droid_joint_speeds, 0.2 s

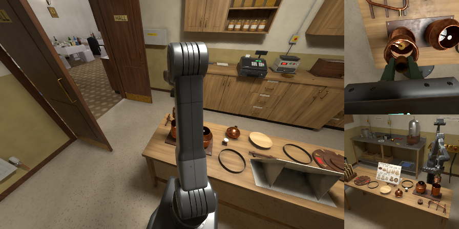R joints -28 36 72 0 72 28, 567 200 367, 0 0 -100, 1 -100 0, 26. Torso joints 529. Base. Camera -87 29 841, 73 25 -64, 32 -95 0

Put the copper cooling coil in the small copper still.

[0.01, 0.12, 0.12, 0.00, -0.24, -0.01, 1.00, 0.000, 0.000, 0.000, 0.00]
